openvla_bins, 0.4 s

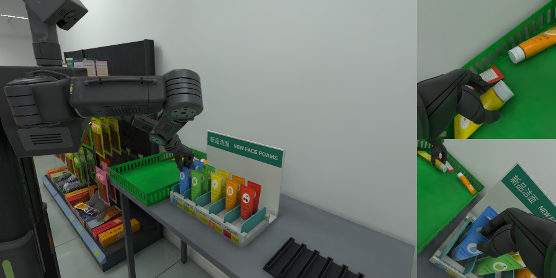R -100 119 924, 2 95 32, 70 -24 67, 5, tips 13 28 105, 20 46 106, 6 46 106, -8 35 47, -18 35 43. L -143 126 1368, 8 98 19, -67 19 -71, 37, tips 13 -14 105, 20 -63 106, 5 -63 106, -8 -33 55, -18 -33 49. Base. Camera 535, 1 -96 -28

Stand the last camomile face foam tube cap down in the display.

127 128 127 128 128 128 44 128 124 128 127 132 128 128 132 128 128 128 128 128 128 128 128 128 128 128 128 128 63 129 119 126 127 132 127 128 132 127 128 127 127 128 128 128 128 128 128
